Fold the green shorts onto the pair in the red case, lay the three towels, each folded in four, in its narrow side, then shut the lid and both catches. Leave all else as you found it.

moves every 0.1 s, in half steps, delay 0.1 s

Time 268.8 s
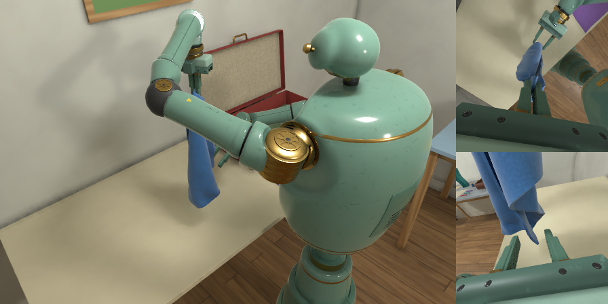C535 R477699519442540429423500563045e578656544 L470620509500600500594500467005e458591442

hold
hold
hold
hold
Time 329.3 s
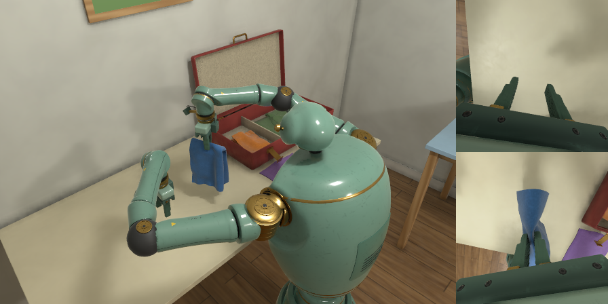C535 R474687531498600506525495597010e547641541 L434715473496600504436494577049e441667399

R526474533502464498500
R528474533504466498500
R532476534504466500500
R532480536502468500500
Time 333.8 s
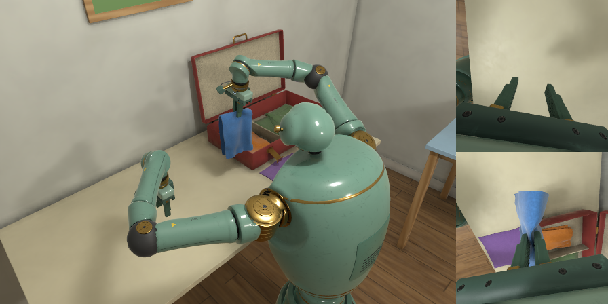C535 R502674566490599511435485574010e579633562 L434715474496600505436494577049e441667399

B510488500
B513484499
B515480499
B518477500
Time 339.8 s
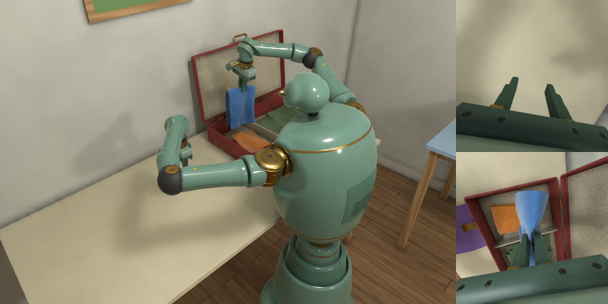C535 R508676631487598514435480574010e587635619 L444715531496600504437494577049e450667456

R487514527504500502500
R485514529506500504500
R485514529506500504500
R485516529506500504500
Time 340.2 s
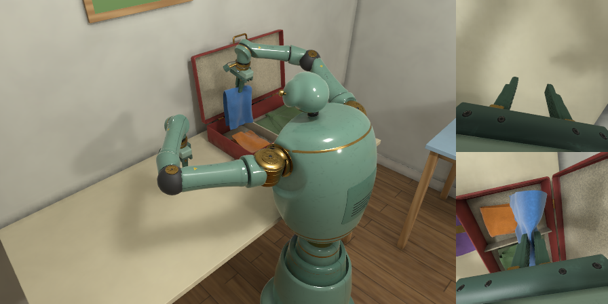C535 R505680637485597517436477573010e585638619 L444715531496600504437494577049e450667456

R485518527506498506500
R485520527508498506500
R485520529508500504500
R485522527506500504500
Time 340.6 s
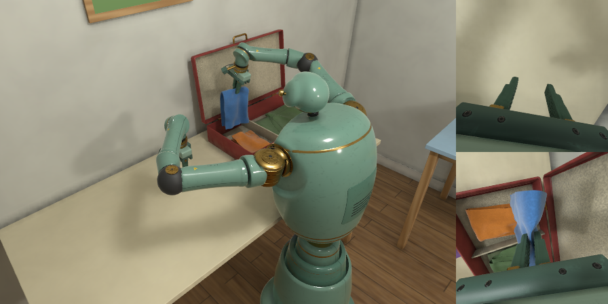C535 R501684644481596521437472572010e583641620 L444715531496600504437494577049e450667456

R483524525506500506500
R483526525508500506500
R483528525508500504500
R481530523506500504500
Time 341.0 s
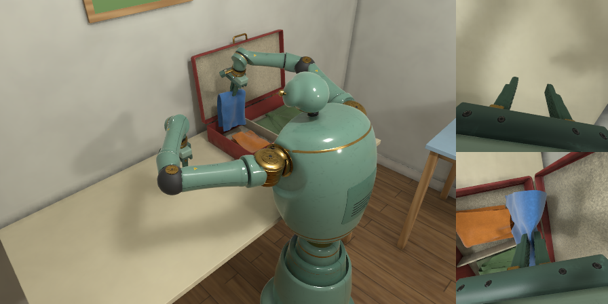C535 R497690650478594525438467571010e580646621 L444715531496600504437494577049e450667456

R479536523506500506500
R481542523508500506500
R483542523508498506500
R483542519508498506500
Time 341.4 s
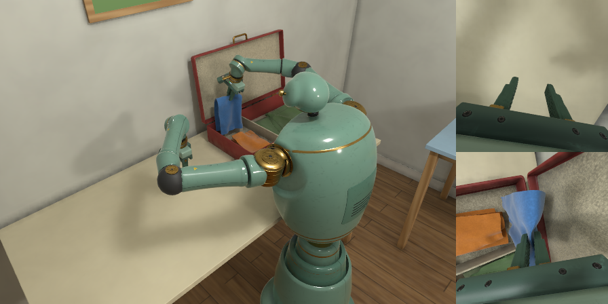C535 R493699655475592529439462569010e577652621 L444715531496600504437494577049e450667456

R490538509508500506500
R498532502506500506500
R510526491506500504500
R519522479504500504500
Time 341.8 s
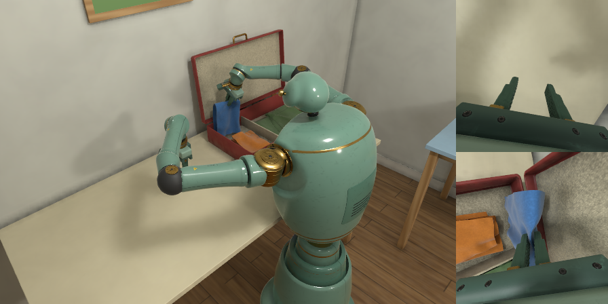C535 R491707657471590533441456568010e577657623 L444715531496600504437494577049e450667456

R526518469504500504500
R532518462
R534518462502500502500
R532518464502500502500
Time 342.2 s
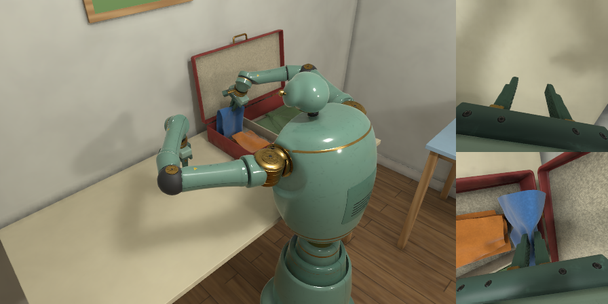C535 R497712649469588535442453566010e585657627 L444715531496600505437494577049e450667456

R528520467
R526522469
R523524473
R523524473
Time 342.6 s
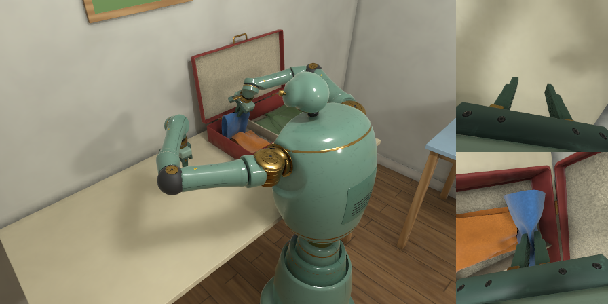C535 R503717643468588536442452566010e592657630 L444715531496600504437494577049e450667456

R523524473
R523524473
R521524473
R521526473
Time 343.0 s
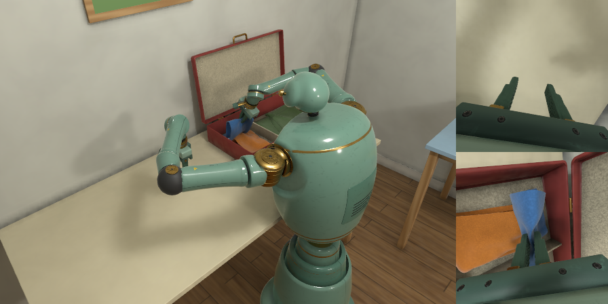C535 R509723636468588536442452566010e596659632 L444715531496600504437494577049e450667456

R521524475
R521522475
R521520475
R521520475
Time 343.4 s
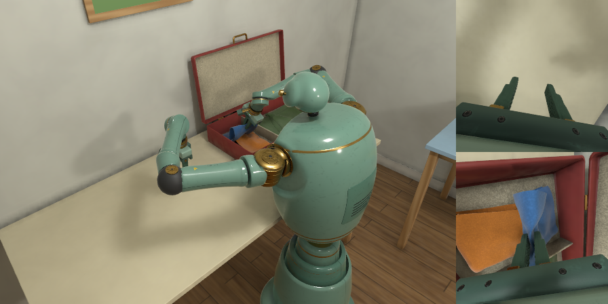C535 R513728631468588536442452566010e597661632 L444715531496600504437494577049e450667456

R521520475
R521520475
R521520477498500498500
R521518477
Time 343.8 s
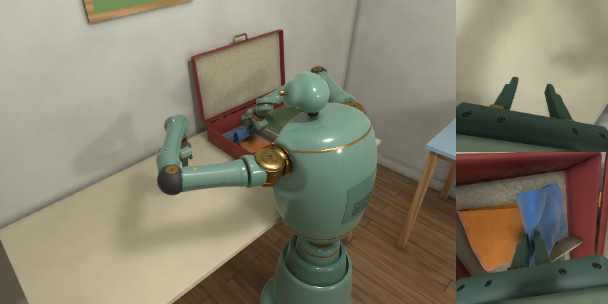C535 R518733625469588535442453566010e599663633 L444715531496600504437494577049e450667456

R519518477
R519516479
R517516479498500498500
R517516479
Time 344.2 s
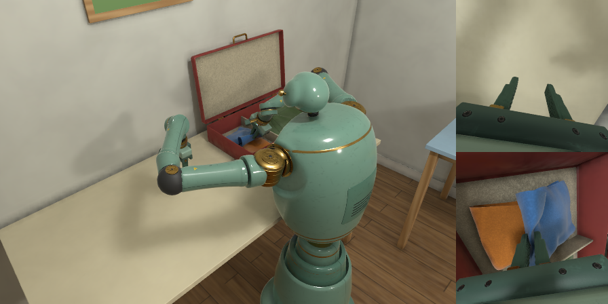C535 R522736621469589535442454567010e600664633 L444715531496600504437494577049e450667456

R517514481
R515512481
R515512483498500500500
R515512483498500498500
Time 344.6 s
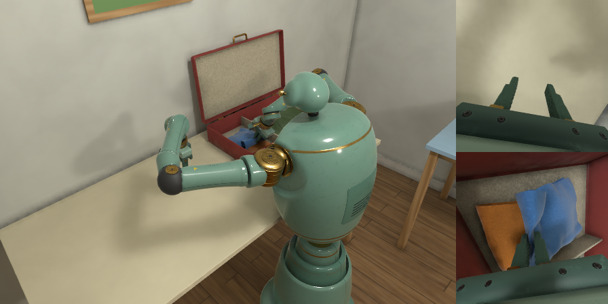C535 R525739617470589534441455567010e600666634 L444715531496600504437494577049e450667456

R513512485
R511510487
R508506490
hold
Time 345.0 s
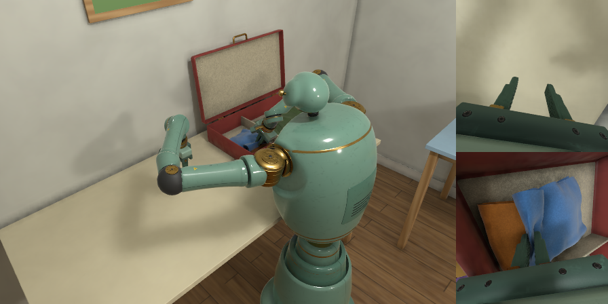C535 R528742614471589534441455567010e600667634 L444715531496600504437494577049e450667456

hold
hold
R500498500
R500498500500500500520
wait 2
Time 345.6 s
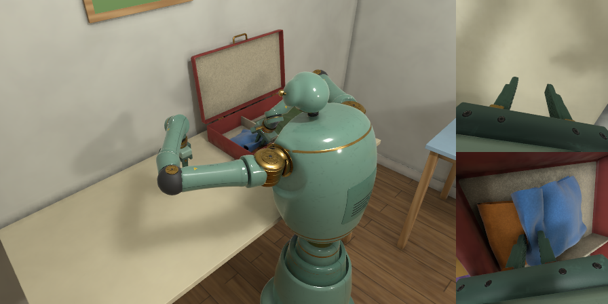C535 R528742614471590534441455567030e600667634 L444715531496600504437494577049e450667456

hold
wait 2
R504492496
R510478491498500500500
R515466485496500498500
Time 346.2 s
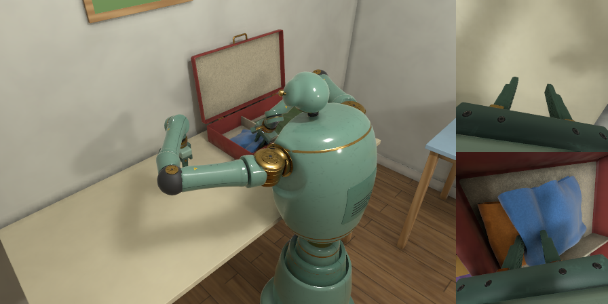C535 R528741614471590534441455567030e601667634 L444715531496600504437494577049e450667456

R517458483
R513454485496500496505
R505448488494500494500
R496446492490502492518
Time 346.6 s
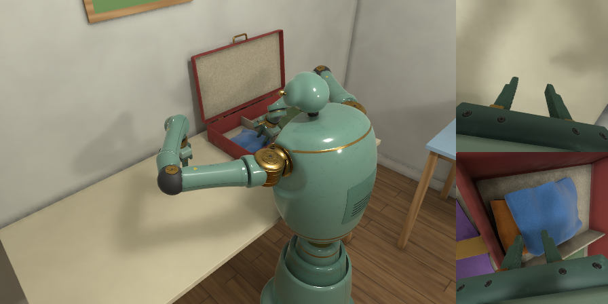C535 R532733610472591531440458568035e603661634 L444715531496600504437494577049e450667456

R488446493487502489500
R476446495485500487518
R466444496483500485500
R458446496483500485516
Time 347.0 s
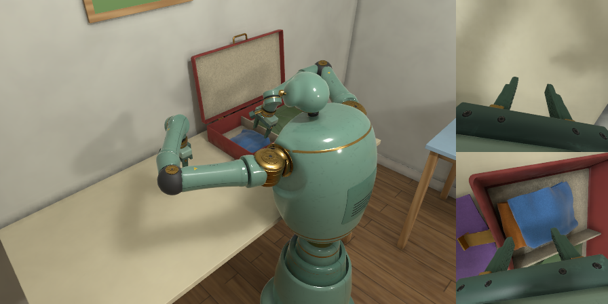C535 R529720609480595523438469572071e602655632 L444715531496600504437494577049e450667456

R450450496485500487500
R444454497487500489514
R442458501489500489500
R444464503488500491509
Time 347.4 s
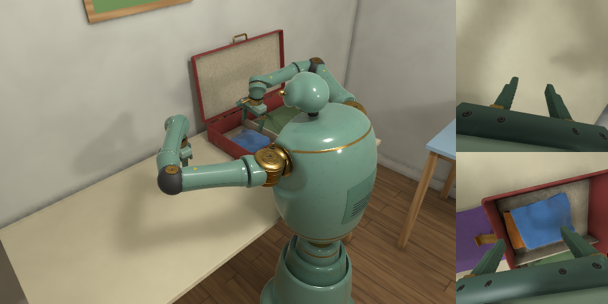C535 R518709608490599511435485575101e591649627 L444715531496600504437494577049e450667456

R450472504490500494500
R466480504494500496500
R484490503
hold
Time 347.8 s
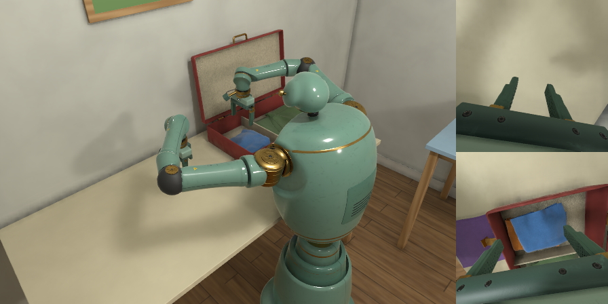C535 R507703608497600503434495575110e581647622 L444715531496600504437494577049e450667456

hold
hold
B497498500
B489493500
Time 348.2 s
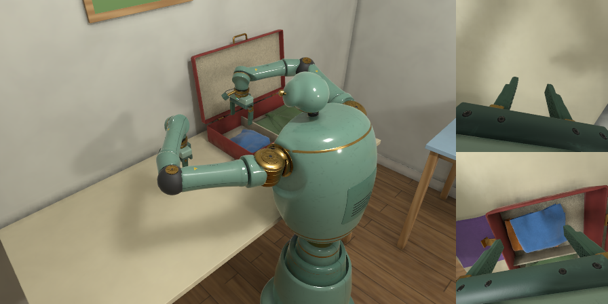C535 R507703609496600503434495575110e580647621 L444715531496600504437494577049e450667456

R504498498500500500500 B479487500
B469481499
B460476499
B454472500
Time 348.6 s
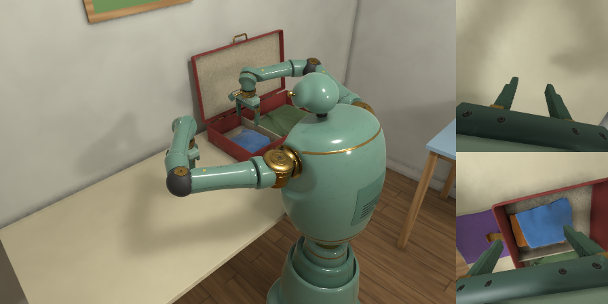C535 R517703606497600503434495575110e590647618 L454715528497600504437494577049e460667454

B451470500
B453471499
B455472499
B461476500
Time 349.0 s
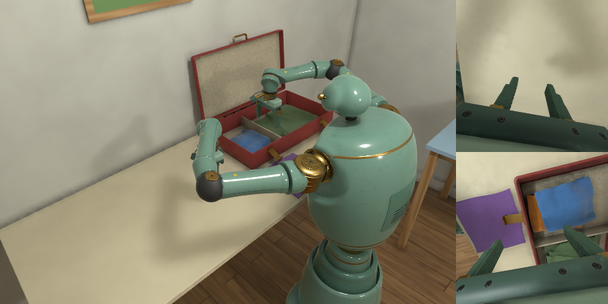C535 R541703598497600503435495575110e614647611 L478715521496600505437494577049e484667447

B469481500
B479487500
B490494500
hold
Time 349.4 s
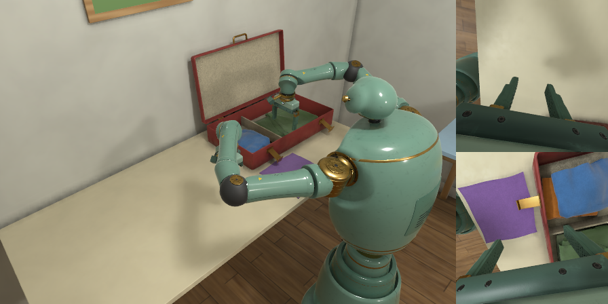C535 R557702594496600504435495575110e629647606 L493715516496600505437494577049e499667442

hold
hold
hold
R508504496500500500497 L516500509500500500503
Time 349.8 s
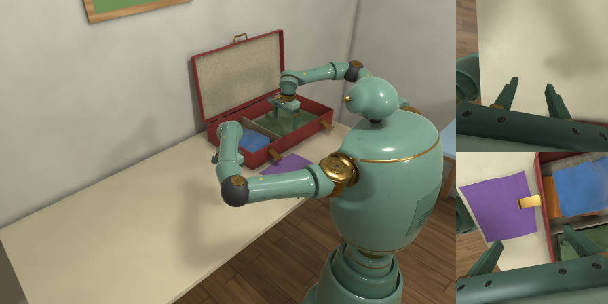C535 R557703594497600503435495575110e630647606 L494715516496600504437494577049e500667442

R512508495500500500493 L527502519500500500504
R518510495 L537500526498498500500
R522510495498500500495 L545498530
R524512493498498498500 L550500535500498498500
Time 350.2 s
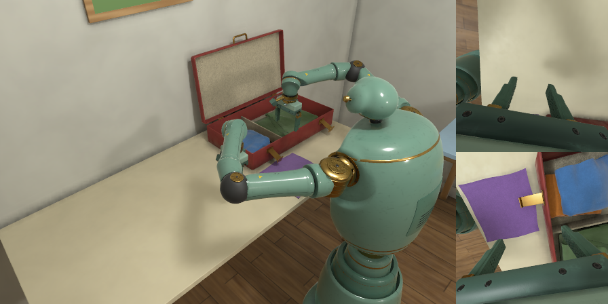C535 R559704593497600504435495576103e632647608 L499715519496600504436495577053e499666445

R524514491498498498495 L554500537500498498505
R527516489 L558500541
R530516491498500498494 L560500543498500498503
R530516491 L564500543498498498500
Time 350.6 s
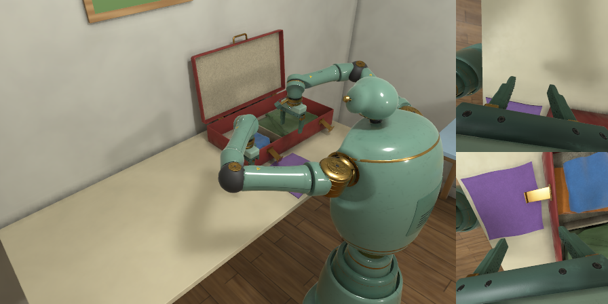C535 R564707591497600502434496575093e636649610 L510716528497600503435496576058e497664455

R531516490498500498495 L564500543500498498503
R531516490 L562502543500500498500
R530516491498498498495 L562502543498498498500
R528516491 L560500541
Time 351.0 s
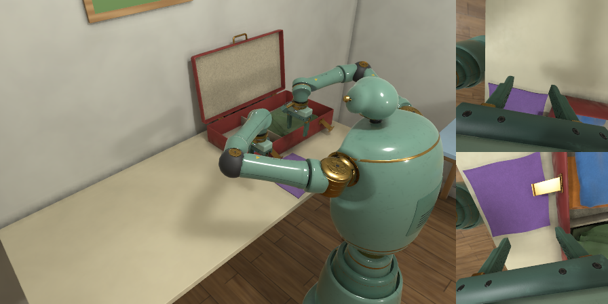C535 R571711589498600501434498575082e641651612 L524716538498600502435498576064e498661470

R526514491498500500496 L554500539500498498504
R522512491 L550500535
R520512491500500498497 L547500530500500498500
R518510493 L539500526
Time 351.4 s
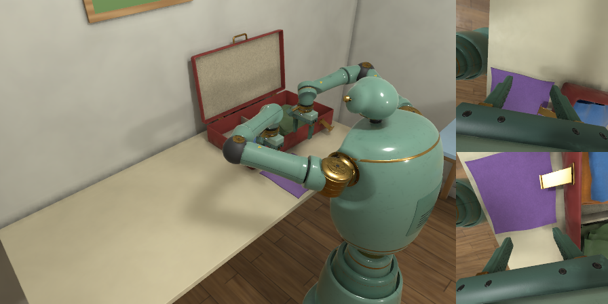C535 R577715588499600500433499575073e645653615 L536716546499600500433499575068e501658484

R516508495 L531500522
R510504497498500500500 L519500513
L506500504500498500500
hold
